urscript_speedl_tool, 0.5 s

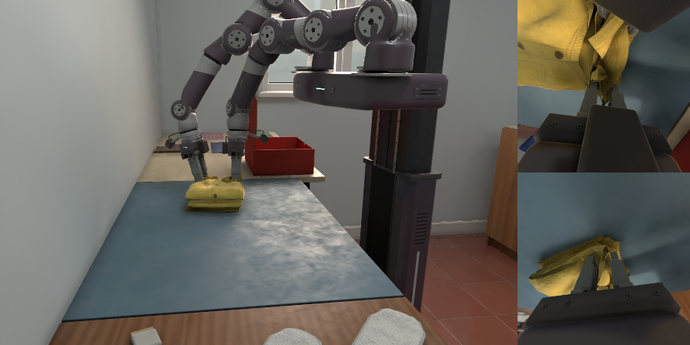R -181 348 1263, 25 96 -13, 28 5 96, 27. L -70 348 1261, -3 98 -17, 0 17 98, 24. Base. Camera 403, 0 25 97, 100 -1 0

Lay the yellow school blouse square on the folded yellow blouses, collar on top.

speedl(in_tool([0.001, 0.032, -0.031, -0.10, 0.07, 0.13]), a=5) # right
rq_move(181) # right
speedl(in_tool([0.000, 0.030, -0.034, -0.12, 0.02, -0.04]), a=5) # left
rq_move(178) # left
set_base([0.000, 0.000, 0.000])
